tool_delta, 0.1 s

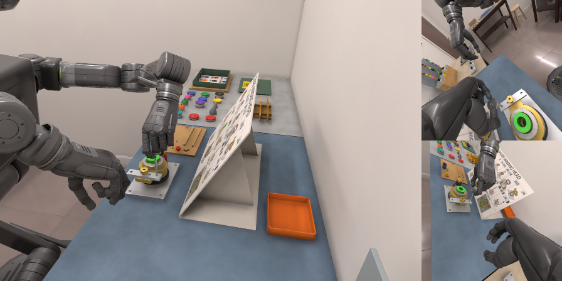R -191 370 413, 0 100 1, 82 0 57, 22, tips 15 28 125, 24 65 125, 6 65 126, -10 40 66, -21 39 59. L -126 404 629, 0 100 -1, 23 1 97, 12, tips 18 -28 106, 18 -65 108, 6 -45 64, -10 -42 57, -22 -41 52. Base. Camera 533, 2 50 87, 100 -3 0

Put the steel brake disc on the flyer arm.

R500500500500500500499t500500500i500500500r500500499l500500500 L496491505500499503496t500498499i501504498m500500500r500500500l501500500
